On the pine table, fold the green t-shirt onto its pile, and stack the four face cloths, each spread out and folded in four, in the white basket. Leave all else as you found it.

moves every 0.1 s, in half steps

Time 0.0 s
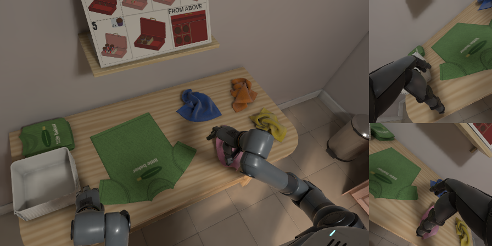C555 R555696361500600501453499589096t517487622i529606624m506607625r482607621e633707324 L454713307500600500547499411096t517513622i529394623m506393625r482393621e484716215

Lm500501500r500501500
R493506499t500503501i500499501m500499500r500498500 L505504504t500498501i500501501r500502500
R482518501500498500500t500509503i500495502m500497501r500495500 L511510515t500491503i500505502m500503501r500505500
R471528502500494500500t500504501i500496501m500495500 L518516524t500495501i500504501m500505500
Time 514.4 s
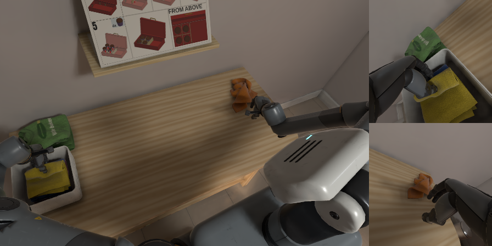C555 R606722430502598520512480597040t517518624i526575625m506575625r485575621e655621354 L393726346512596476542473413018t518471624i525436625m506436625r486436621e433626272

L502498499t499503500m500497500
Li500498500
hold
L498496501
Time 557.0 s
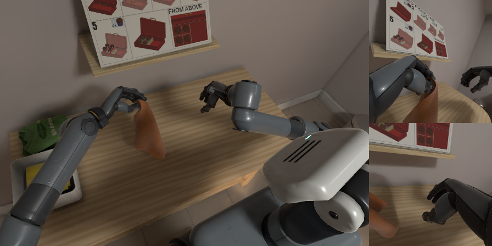C555 R537666388459591501508502600036t516521624i526573624m506573624r485573621e633666360 L484659376583548529512535407000t517457622i524442624m506446624r487449621e434646252

R518524499503490514500e452646387 L502490492489500509500
R512526498503490514500e447620383 L502490492486498512500
R510524497502490515500t500499500m500501500e444594385 L502490492486498515500
R508522498502492515500e446570393 L501488493484496516500
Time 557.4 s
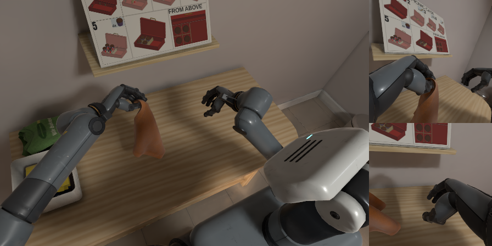C555 R540672388450586499501502600036t516520624i526573624m506573625r485574621e622692335 L484657375578558524510526404000t517457622i524443624m506446624r487449621e432635252

R508522498502492515500e449550402 L503490494483496519500
R508522498501492513500e457536416 L503490494484496521500
R506520499500494512500i500501500r500501500e464524428 L503490494484496521500
R503518498501494511500e476514442 L504492495485498522500t505469483
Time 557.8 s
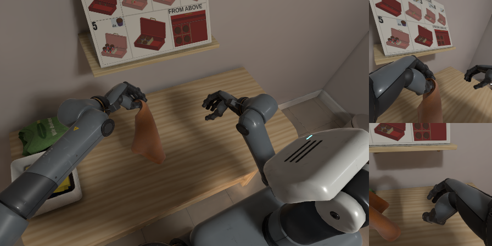C555 R542676388442581497495501600037t516520624i526574624m506574625r485574621e613701317 L484656373567572518510515402000t517457622i524443624m506446624r487449621e431625252

R501518497501494511500e489508451 L502492496485498522500
R501518497500494512500e503504464 L502492496485498522500
R501518497499494510500e515500473 L502490496488498523500
R498518497499494510500e524498477 L505494497489498522500i498520491
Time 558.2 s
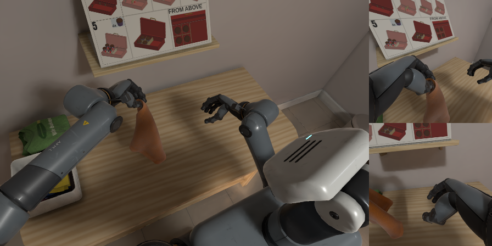C555 R541680387436577494491500600038t516520624i526574624m506574625r485575621e612702308 L484654372554584512510507401000t517457622i524443624m506446624r487449621e432620255

R498518497499496510500e528496480 L505494497491498521500
R497518495499496510500e528496480 L505496497492498518500
R495518496498494513500t500499500m500501500e526496481 L505498497495498516500
R495518496498494513500e521496481 L505496497496496518500
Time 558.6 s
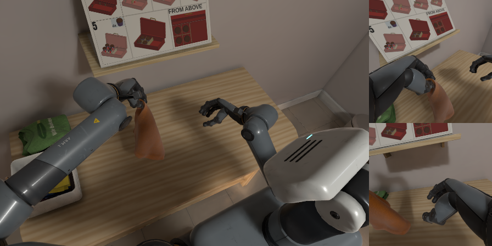C555 R540684386430571490487501599038t516520624i526574624m506574625r485575621e618701304 L484654371541591508511504401000t517457622i524443624m506446624r487449621e432618258

R494518494499496510500 L506496499496492518500
R494518494499496510500 L506496499496490518500
R494518494499496510500e518496483 L506498499496488518500
R494518494499496510500e521494488 L506496499495486519500
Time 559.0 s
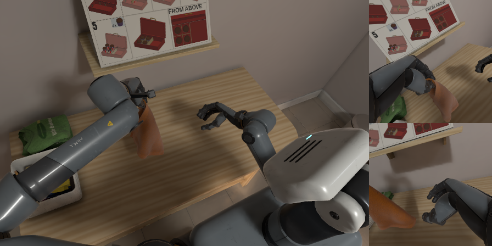C555 R539688385426566487484500599039t516519624i526574624m506575625r485575621e621700300 L485654371528596508519503402000t517457622i524443624m506446624r487449621e432617262

R493516495497496511500 L508498498494486517500
R493516495497496511500 L506498499494484517500
R492516493498496508500e517494490 L506498499494482517500
R492516493498496508500e520494495 L506498499492480518500
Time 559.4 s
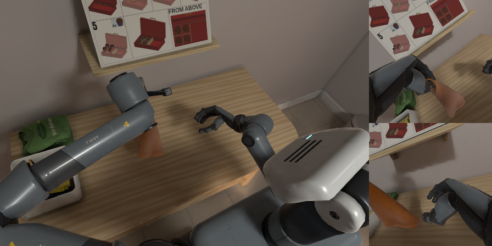C555 R537691383422560484480501598039t516519624i526574624m506575625r485575621e624699297 L486653371514599506531502405000t517457622i524443624m506446624r487449621e433616268

R492516493498496508500 L507498501492480518500
R493516495499496510500 L508500502491480517500
R493514495499496510500 L508498502493480516500
R493514495498496508500 L505498502492480514500
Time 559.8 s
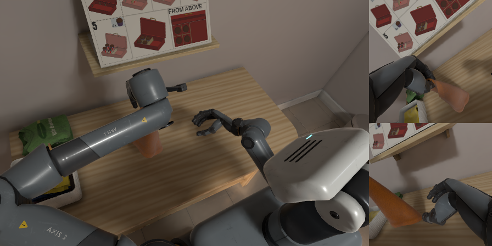C555 R535694382418554481477500597039t516519624i526574624m506575625r485575621e626699295 L487653371501600502545501411000t516457622i524443624m506446624r487449621e436614277

R492514493498496505500i500501500 L504500500492480514500
R493512495498496505500 L504500500492480514500
R493510495498498505500 L505498502491482512500
R494510497498498505500 L505500502490482510500
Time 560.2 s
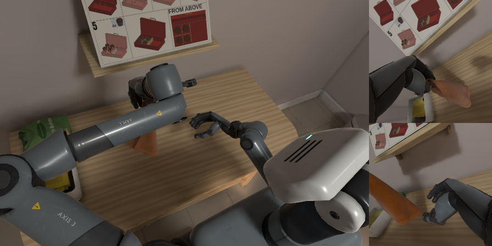C555 R533697381416550478475500597039t516519624i526575624m506575625r485575621e626699294 L487653371492600494557500418000t516457622i524443624m506445624r487449621e440612286

R495510496498498505500 L505500502492484509500
R495510496498498505500 L505500502493486508500
R495508496498498505500 L503500501493488508500
R495506496498498505500 L503500501494490506500e515486519
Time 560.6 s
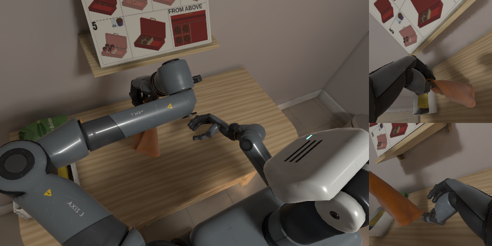C555 R532699380415547476474501596039t516519624i526575624m506575625r485575621e626699293 L488653371487598488565500424000t516457622i524443624m506445624r487449621e444610293

R496506498499498503500 L503498501496492505500
L502498499496494505500e509484508
R500502500 L500500500
hold
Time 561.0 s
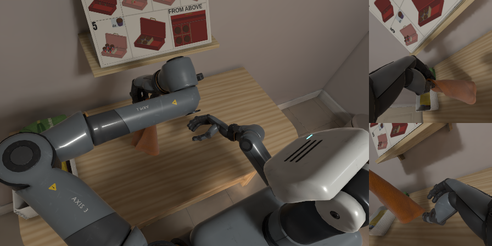C555 R532699380415546476473500596039t516519624i526575624m506575625r485575621e626698293 L488653371485598485568500427000t516457622i524443624m506445624r487449621e446607295

hold
hold
hold
hold
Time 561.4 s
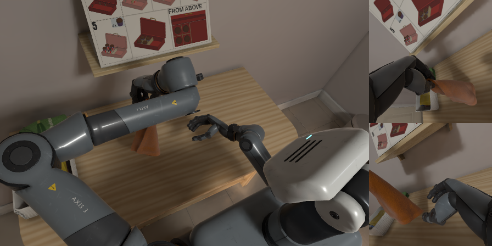C555 R532699380415546476473501596039t516519624i526575624m506575625r485575621e627698293 L488653371485598486568500427000t516457622i524443624m506445624r487449621e446607295

hold
hold
hold
hold
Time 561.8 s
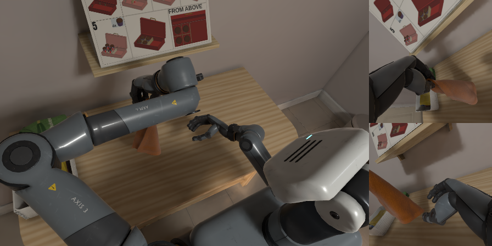C555 R532699380415546476473501596039t516519624i526575624m506575625r485575621e627698293 L488653371485598486568500426000t516457622i524443624m506445624r487449621e446607295

hold
hold
hold
hold
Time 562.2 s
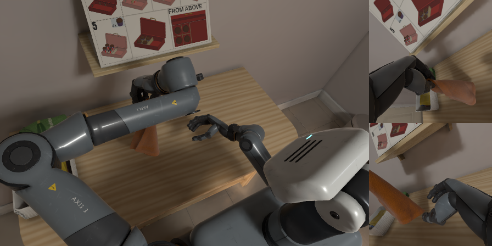C555 R532699380415546476473501596039t516519624i526575624m506575625r485575621e627698293 L488653371485598486568500426000t516457622i524443624m506445624r487449621e446607295

hold
hold
hold
hold
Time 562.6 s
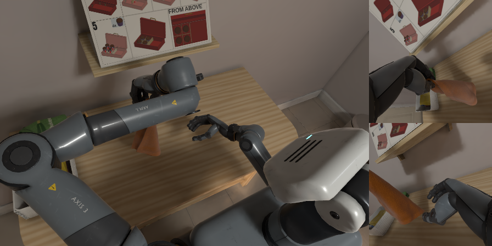C555 R532699380415546476473501596039t516519624i526575624m506575625r485575621e626698293 L488653371485598486568500426000t516457622i524443624m506445624r487449621e446607295

hold
R498500501501498502500 L501498497502504499500
R497500502 L501498497502510499500
R498500504498498501500 L499500498499514498500
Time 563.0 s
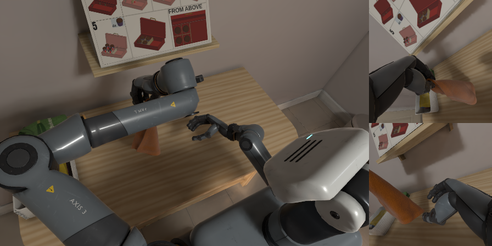C555 R532699380415545475472500596039t516519624i526575624m506575625r485575621e627698294 L488653371484598487564500423000t516457622i524443624m506445624r487449621e445608294

R496500505498498501500 L499500498499516498500
R494500506500496500500 L501500497502518499500
R494498506500496500500 L500500496502518499500
R495498507500496500500 L498498497502520499500
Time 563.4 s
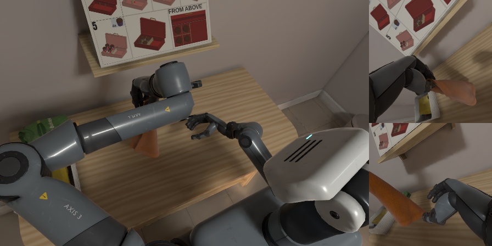C555 R530699381415545472469501595039t516519624i526575624m506575625r485575621e627699297 L488653370484598489553500415000t516457622i524443624m506446624r487449621e443608290

R495500507500496500500 L500498496501522497500
R495500507501496502500 L500500496501524497500
R493500508501496502500 L500500496501526497500
R493500508500496500500 L500500496501526497500
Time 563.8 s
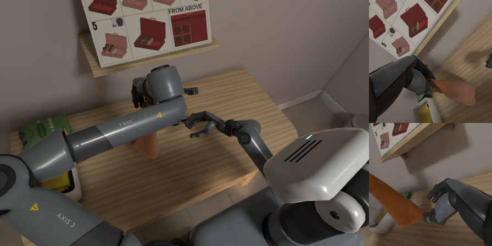C555 R529699383416544470466500594039t516519624i526575624m506575625r485575621e627699300 L488653369484598493537499407000t516457622i524443624m506446624r487449621e440609285

R493500508500494500500 L500500496501526497500e487496468
R493500508 L500500496501528497500
R493500508500496500500 L499498494501530497500
R492500507500494500500 L499498494501530497500
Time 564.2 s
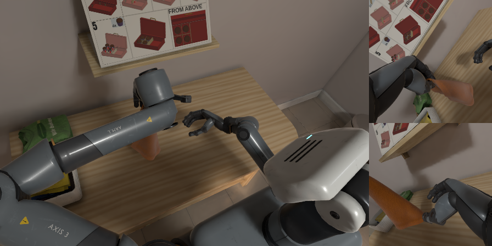C555 R528699385417544467463500593039t516519624i526575624m506575625r485575621e626699305 L488653368485599497516499401000t516457622i524443624m506446624r487449621e437609278

R492500507501494502500 L497500495501530497500
R492500509499496503500 L500500496501532497500
R492500509498496501500 L500500496501532497500
R492500507500496500500 L499498494501532497500
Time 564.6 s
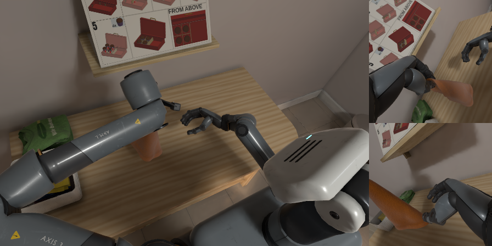C555 R526699387418543463459500591039t516519624i526575624m506575625r485575621e626699309 L488653368486599501492500400000t517457622i524443624m506446624r487449621e435611272

R493500508500496500500 L499498494500534496500
R492502507500496500500 L499500494498534497500
R491500508500496500500 L498500497499534498500
R489500509500494500500 L498500497499534498500
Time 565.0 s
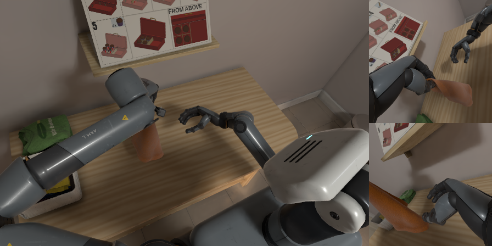C555 R524700388419543461456500590039t516519624i526575624m506575625r485575621e625699312 L488653366489599503467500406000t517457622i524443624m506446624r487449621e434611267

R488500507500494500500 L498500497498534497500
R488500507500496500500 L498498497498534497500
R488502507500496500500 L499500494498534497500e499500494
R487500505500494500500 L499500494499534498500
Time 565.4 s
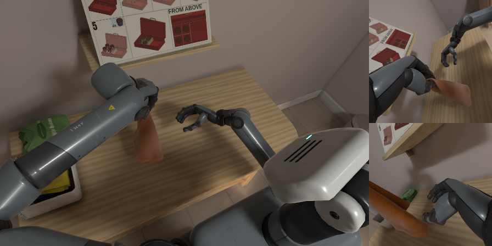C555 R521700390420543458453500588039t516519624i526575624m506575625r485575621e623699316 L487653365493600504444500417000t517457622i524443624m506446624r487449621e434612265

R485500506500494500500 L500500496499534498500
R486502508500496500500 L500500496498534497500
R484502509500496500500 L500500496496534498500
R483500507500494500500 L498500497497532499500
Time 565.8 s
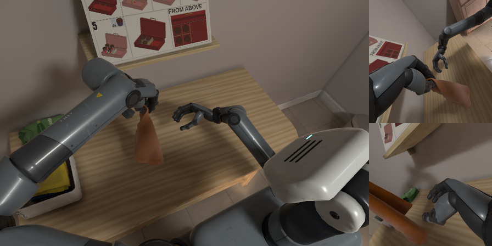C555 R518700391422543454449500586039t516519624i526575624m506575625r485575621e621698321 L488653365496600505425500434000t517457622i524443624m506446624r487449621e433613267

R483500507501494502500 L498500497497532499500
R485502506501496502500 L500498496497532499500e503504517
R485500506500496500500 L500500496497530499500
R482500505500496500500 L500500496497530499500i498521491
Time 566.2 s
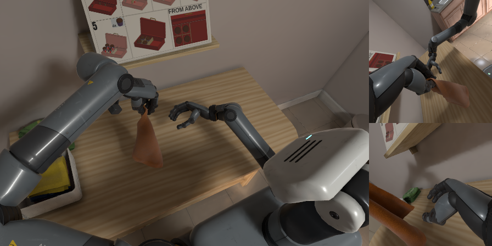C555 R514700393424543451446500584039t516519624i526575624m506575625r485575621e619698324 L487653364498600504412500453000t517457622i524443624m506446624r487449621e434615270

R482500505500496500500 L498500497497528499500
R484502504498494501500 L498498497497528499500
R484500504 L498500497497526499500
R485502506500496500500 L501500497497524499500r500501500
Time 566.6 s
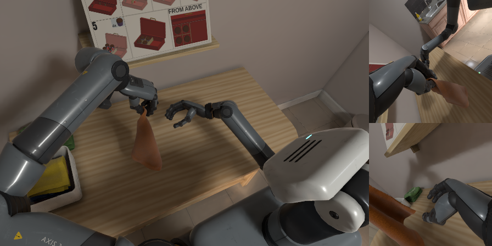C555 R511700394425542449443500582039t516519624i526575624m506575625r485575621e616697328 L487653363499600502404500472000t517457622i524443625m506446624r487449621e435617275

R485500506500496500500 L501500497497524499500
R486500503500496500500 L501500497498524501500
R488500502500496500500 L499500498498522501500
R489500504500496500500 L499500498497518499500
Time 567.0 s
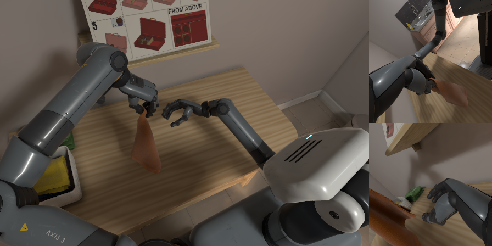C555 R508701394427542446441500580039t516519624i526575624m506575625r485575621e614696331 L487653362500600501401500489000t517457622i524443625m506446624r487450621e436619279

R489500504 L501500497497518499500e506496515
R490500503500498500500 L501500497498516501500
R492500502 L501498497498514501500
R495502503500498500500 L499498498498512501500
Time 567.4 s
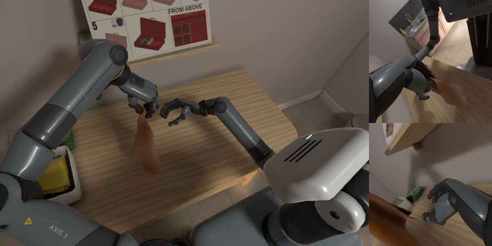C555 R506701395428542445439500580039t516519624i526575624m506575625r485575621e612696333 L487653362500600500400500500000t518457622i524443625m506446624r487450621e437618282

R495500503 L499500498500510500500
R497500502500498500500 L500500500500506500500
hold
hold
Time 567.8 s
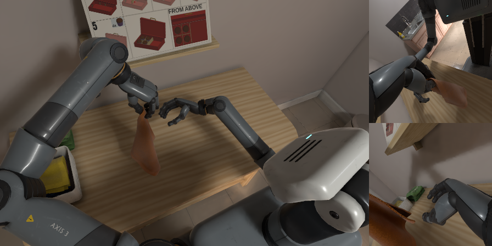C555 R505701396428542444438500579039t516519624i526575624m506575625r485575621e611695334 L487653362500600500400500504000t518457622i524443625m506446624r487450621e438619284

hold
hold
hold
hold
hold
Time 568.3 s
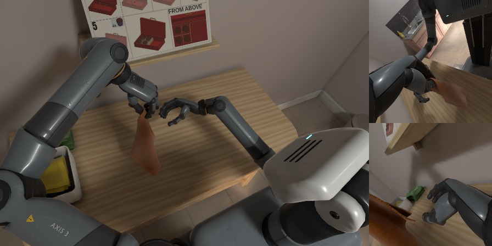C555 R505701396428542444438500579039t516519624i526575624m506575625r485575621e611695334 L487653362500600499400500504000t518457622i524443625m506446624r487450621e438619284

hold
hold
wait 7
R495500496
R489500493
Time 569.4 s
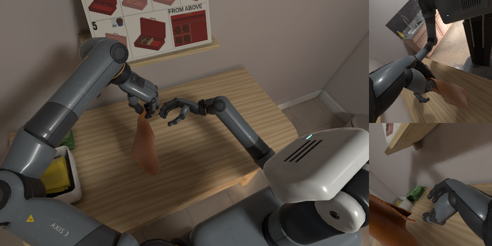C555 R505701395428542444438500579039t516519624i526575624m506575625r485575621e611695334 L487653362500600499400500504000t518457622i524443625m506446624r487450621e438619284

R483500491
R481500490
R480502489
R479502487
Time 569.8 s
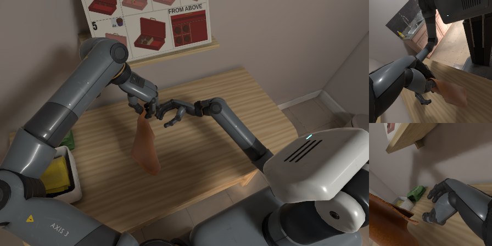C555 R501701393428542444438500579039t516519624i526575624m506575625r485575621e609696334 L487653362500600499400500504000t518457622i524443625m506446624r487450621e438619284

R476500486502502499500
R476500486
R476502486
R476502486
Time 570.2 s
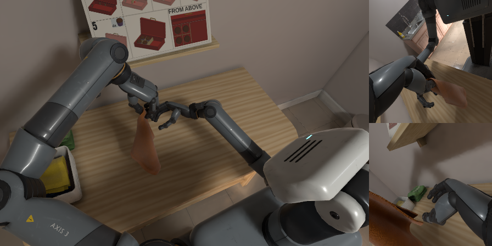C555 R496702390428542445439500579039t516519624i526575624m506575625r485575621e606696333 L487653362500600499400500504000t518457622i524443625m506446624r487450621e438619284

R480502489
R482502489
R485502490
R485500490
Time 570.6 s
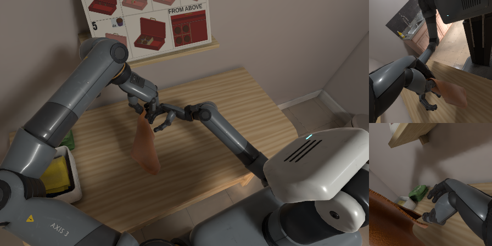C555 R492702388428542445439500579039t516519624i526575624m506575625r485575621e604697332 L487653362500600499400500504000t518457622i524443625m506446624r487450621e438619284

R485500490
R485502490
R487504489
R490502490
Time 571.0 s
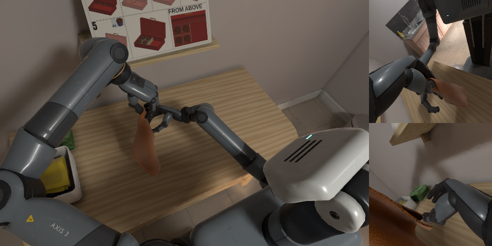C555 R488703386428542445439500579039t516519624i526575624m506575625r485575621e602697331 L487653362500600499400500504000t518457622i524443625m506446624r487450621e438619284

R491502492
R491500492
R492500493
R494500494e506498506
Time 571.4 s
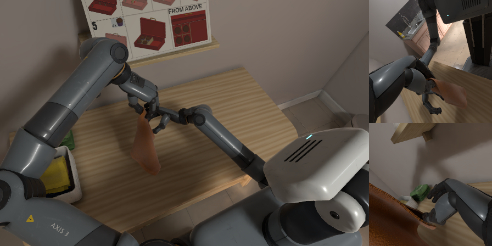C555 R486703384428542445439500579039t516519624i526575624m506575625r485575621e601697331 L487653362500600499400500504000t518457622i524443625m506446624r487450621e438619284

hold
R499500498
hold
hold
R499500498
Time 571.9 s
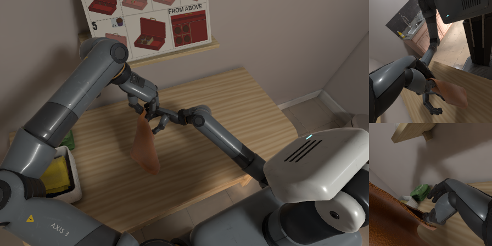C555 R486703384428542445439500579039t516519624i526575624m506575625r485575621e602697332 L487653362500600499400500504000t518457622i524443625m506446624r487450621e438619284

R498502497
R496502493
R494500494
R493500492
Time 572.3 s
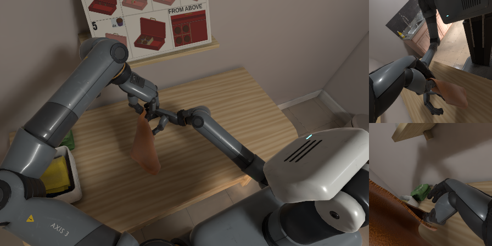C555 R485703383428542445439500579039t516519624i526575624m506575625r485575621e602697331 L487653362500600499400500504000t518457622i524443625m506446624r487450621e438619284

R493500492i500499500
R492502491
R492502491t500501500i500498500m500498500r500499500
R492502491t501504500i500499500m500499500e501498502
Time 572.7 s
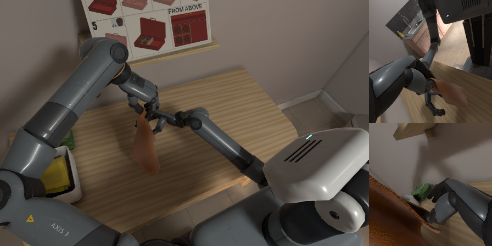C555 R483704381428542445439500579039t516519624i526574624m506575625r485575621e601698330 L487653362500600499400500504000t518457622i524443625m506446624r487450621e438619284

R492500491t500502500i500499500m500498500r500498500e507496508
R494500490t501504500i500499500r501494500
R494502490t501511498i500494499m500496499
R492502491t500502500i500497500m500497500r500498500
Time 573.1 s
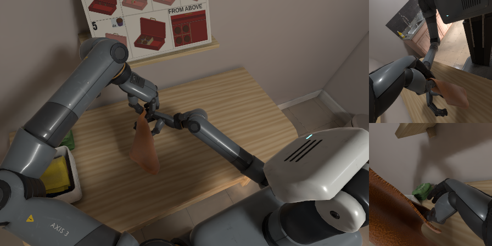C555 R482704379428542445439500579031t517524623i526572624m506572624r485569621e602697331 L487653362500600499400500504000t518457622i524443625m506446624r487450621e438619284

R493502492t500505499i500497500r500497500
R494500494t499496501i500501501r500501500
R497500495t500502500i500499500r500497500
R498500497t501508498i500495499m500497499r500497500
